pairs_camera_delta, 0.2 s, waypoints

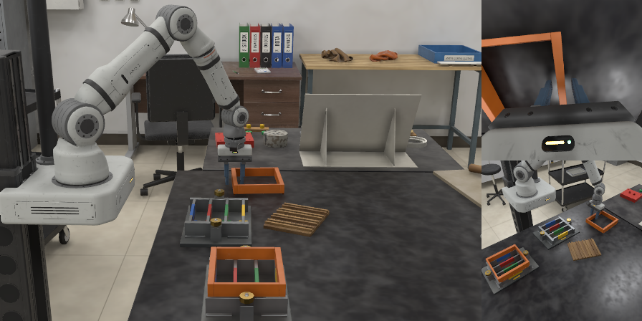R -21 68 2067, -1 95 30, -100 1 -6, 38. Base. Camera 719, 1 -95 -31

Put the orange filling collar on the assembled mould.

position x=+0 y=+0 z=+0 rotation rx=+0.2 ry=+0.0 rz=-0.2 | base forward=+0 left=+0 turn_left=+0.0
